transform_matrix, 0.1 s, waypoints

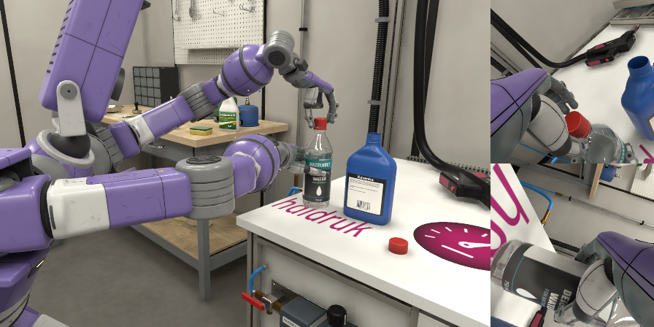R 641 328 106, 92 20 -34, -21 98 0, 64, tips 15 7 125, 21 86 125, 4 86 125, -13 85 122. L 643 329 241, 12 6 -99, -84 -52 -13, 47, tips 15 -16 124, 24 -78 125, 6 -78 125, -10 -40 66. Camera 465 -666 393, -2 96 -26, 100 2 0
right matrix: -0.332 -0.210 0.920 0.641 -0.076 0.978 0.196 0.328 -0.940 -0.005 -0.340 0.106; gripper: 0.064; thumb: 0.015 0.007 0.125; index: 0.021 0.086 0.125; middle: 0.004 0.086 0.125; ring: -0.013 0.085 0.122
left matrix: 0.524 -0.844 0.117 0.643 -0.852 -0.520 0.061 0.329 0.010 -0.131 -0.991 0.241; gripper: 0.047; thumb: 0.015 -0.016 0.124; index: 0.024 -0.078 0.125; middle: 0.006 -0.078 0.125; ring: -0.010 -0.040 0.066

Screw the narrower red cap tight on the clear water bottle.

right matrix: -0.331 -0.212 0.919 0.641 -0.073 0.977 0.199 0.328 -0.941 -0.001 -0.339 0.106; gripper: 0.050; thumb: 0.017 0.044 0.118; index: 0.020 0.066 0.123; middle: 0.004 0.076 0.124; ring: -0.012 0.081 0.122
left matrix: 0.830 -0.553 0.075 0.643 -0.558 -0.823 0.109 0.329 0.001 -0.132 -0.991 0.242; thumb: 0.016 -0.015 0.124; index: 0.024 -0.077 0.125; middle: 0.006 -0.079 0.125; ring: -0.010 -0.040 0.065
